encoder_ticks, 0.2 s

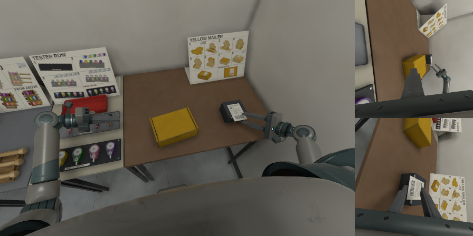R joints -25 27 32 109 82 -60 -131, 447 -463 99, 75 42 -52, 57 0 82, 40. L joints 12 26 1 95 90 -89 19, 547 202 156, 13 -90 -42, 6 -42 91, 0. Torso joints 903. Base. Head -12 58. Camera 120 -15 763, 52 -11 -85, -21 -98 0
1766,2352,2416,3285,2978,1370,555,40,2183,2341,2061,3128,3067,1035,2266,0,903,0,0,2048,1911,2708

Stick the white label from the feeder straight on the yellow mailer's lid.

1782,2352,2403,3267,2969,1377,551,40,2183,2341,2061,3128,3067,1035,2266,0,903,0,0,2048,1911,2708
